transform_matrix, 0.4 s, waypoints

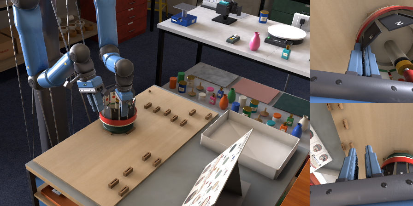R 439 -204 245, 38 1 -92, -92 0 -38, 18. L 428 -36 129, 0 0 -100, -87 50 0, 6. Base. Camera 1314 -1081 1066, -48 69 -54, 80 60 6
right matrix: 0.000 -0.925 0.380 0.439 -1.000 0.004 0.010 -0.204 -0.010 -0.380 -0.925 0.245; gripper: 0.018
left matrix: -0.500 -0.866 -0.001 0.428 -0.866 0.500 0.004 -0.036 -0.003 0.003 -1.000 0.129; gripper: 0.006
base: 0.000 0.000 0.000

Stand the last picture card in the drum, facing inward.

right matrix: 0.000 -0.925 0.380 0.439 -1.000 0.003 0.010 -0.204 -0.010 -0.380 -0.925 0.245
left matrix: -0.500 -0.866 -0.001 0.428 -0.866 0.500 0.003 -0.036 -0.002 0.002 -1.000 0.122; gripper: 0.000
